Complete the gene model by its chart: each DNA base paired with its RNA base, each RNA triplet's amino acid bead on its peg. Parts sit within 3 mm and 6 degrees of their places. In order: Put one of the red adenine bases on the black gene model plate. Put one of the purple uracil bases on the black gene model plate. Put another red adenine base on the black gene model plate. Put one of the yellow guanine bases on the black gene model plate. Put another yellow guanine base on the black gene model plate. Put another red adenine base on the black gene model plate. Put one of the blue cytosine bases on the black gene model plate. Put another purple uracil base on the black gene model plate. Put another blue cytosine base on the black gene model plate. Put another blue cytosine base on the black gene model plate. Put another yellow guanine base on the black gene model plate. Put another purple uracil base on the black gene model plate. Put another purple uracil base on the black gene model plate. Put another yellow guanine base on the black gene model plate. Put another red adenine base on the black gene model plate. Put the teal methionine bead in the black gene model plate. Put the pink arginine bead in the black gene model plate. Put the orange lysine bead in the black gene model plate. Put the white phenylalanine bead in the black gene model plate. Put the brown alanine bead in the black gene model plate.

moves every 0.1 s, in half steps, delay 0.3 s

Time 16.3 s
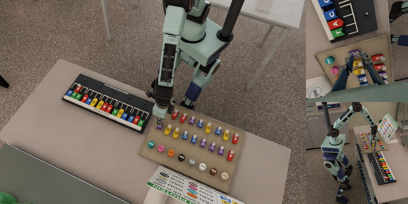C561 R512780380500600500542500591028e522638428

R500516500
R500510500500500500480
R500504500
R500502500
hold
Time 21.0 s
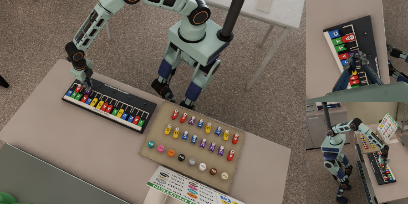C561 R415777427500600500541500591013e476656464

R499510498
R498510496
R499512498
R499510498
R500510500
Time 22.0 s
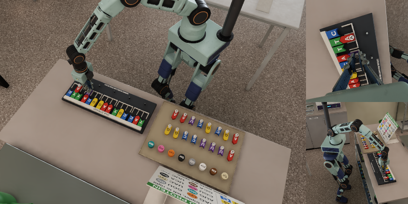C561 R415782427500600500541500591013e475659463

hold
hold
R500500500
hold
R500494500
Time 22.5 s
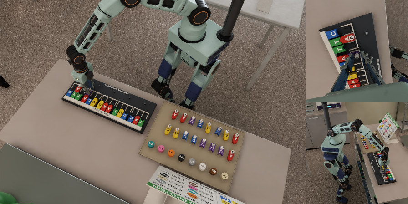C561 R415782427500600500542500591028e475659463

R500480500
R509470496
R527470493
R555478485
R582488478
R599494473
R605496470499502498500
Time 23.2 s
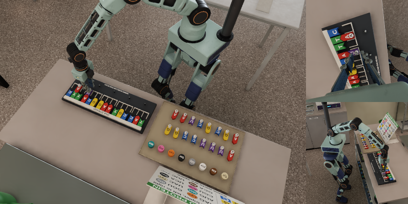C561 R419777426499600500542500591028e479652462

R607498469e543460484
R607500471e542464482
R607500471502502499500e544466477
R607500469e547470473
R605500470499502498500
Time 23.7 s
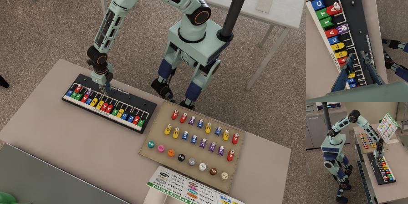C561 R446775419499600500543501590028e492639458

R604500473499502498500
R606500472501502497500
R605500470501502497500
R603500471499502498500
R607500471499502498500
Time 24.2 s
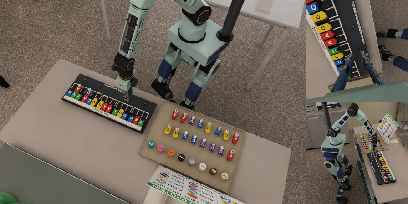C561 R478775411499600500545500589028e506632450

R605500470500502500500
R607500469500502500500
R603500471
R606500472501502497500
R597500473e545498478
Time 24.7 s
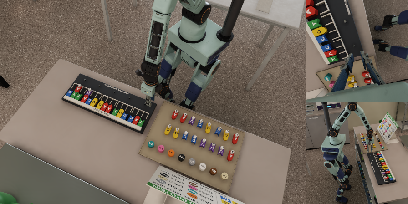C561 R507775403499600500547501588028e522628442

R587500476e540498483
R563506484e530502485
R534512492e515508485
R514516496e503510486
R503516497e496510486
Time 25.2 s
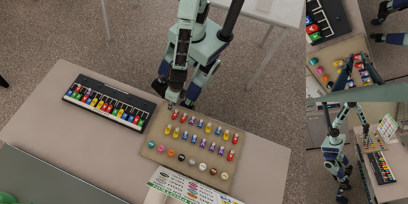C561 R530775397500600500547500588028e535627436

R499512498e496508491
Re497502497
hold
R501500502
hold
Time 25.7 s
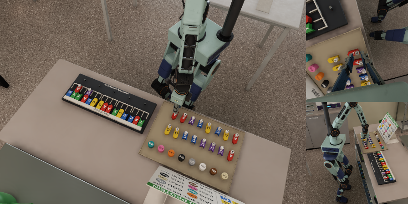C561 R533779396500600500547500588028e536629433

hold
R500508500
R501518502500498500500
R501524502
R500524500
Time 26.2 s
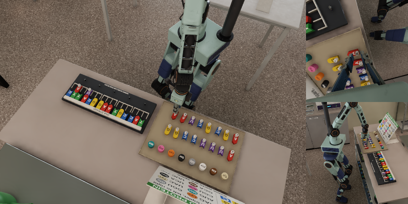C561 R533779396500600500547500588028e536630432

R500518500
R500510500498500501480
hold
R501502502
R500502500
